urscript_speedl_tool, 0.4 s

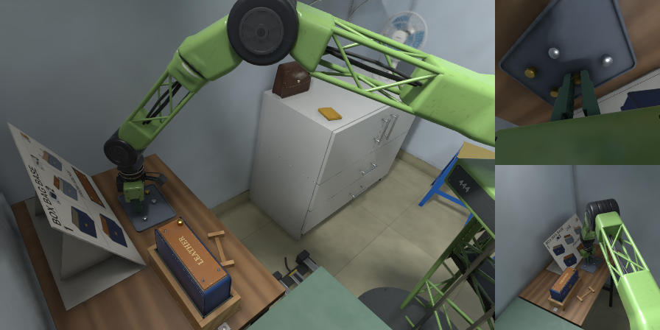R -267 725 655, 0 100 0, 27 0 -96, 13. Base. Camera 730, 6 62 78, 100 -9 0

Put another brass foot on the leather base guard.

speedl(in_tool([0.001, 0.001, -0.141, 0.00, -0.01, -0.54]), a=5)
rq_move(255)
set_base([0.000, 0.000, 0.000])
